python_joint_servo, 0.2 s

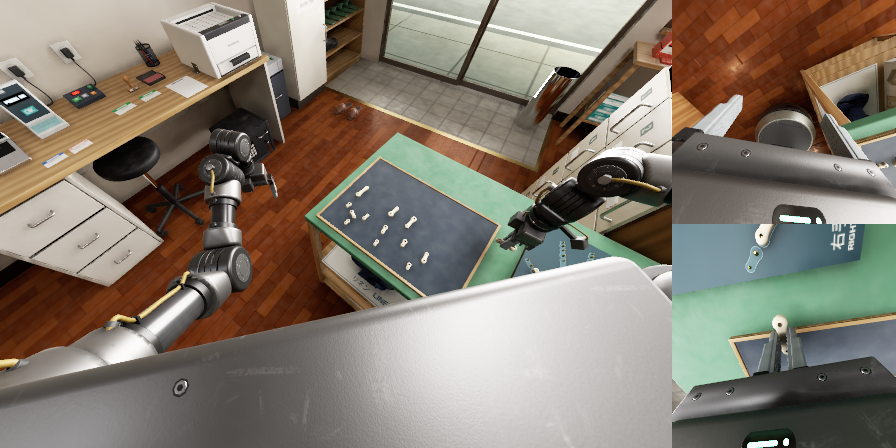R joints 82 90 -107 114 -66 -10 71, 298 -559 70, 0 0 -100, -66 75 0, 10. L joints 38 -10 1 74 -21 -113 24, 613 154 70, 0 0 -100, 0 -100 0, 110. Torso joints 762. Base. Camera 116 -14 661, 50 -10 -86, -20 -98 0
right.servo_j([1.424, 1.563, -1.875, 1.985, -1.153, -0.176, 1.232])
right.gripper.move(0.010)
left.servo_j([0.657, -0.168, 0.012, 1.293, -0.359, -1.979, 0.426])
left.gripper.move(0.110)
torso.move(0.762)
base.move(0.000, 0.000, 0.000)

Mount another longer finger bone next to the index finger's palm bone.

right.servo_j([1.396, 1.665, -1.861, 1.875, -1.124, -0.124, 1.464])
right.gripper.move(0.000)
left.servo_j([0.656, -0.168, 0.011, 1.294, -0.359, -1.979, 0.426])
